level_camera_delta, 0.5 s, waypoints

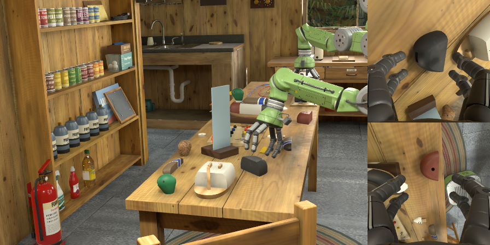R 558 406 2318, 0 100 0, 91 0 -41, 79, tips 19 -48 147, 18 48 147, -18 47 147, -18 -48 147. L 249 504 1646, -34 92 -20, -79 -39 -46, 80, tips 19 48 147, 18 -48 146, -18 -48 147, -18 47 147. Base. Camera 1375, -1 23 97, 100 4 0

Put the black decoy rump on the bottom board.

R500500500500500500501t500500500i500500500m500500500r500500500 L482493489524500460501t500500500i500500500m500500500r500500500 B500500500
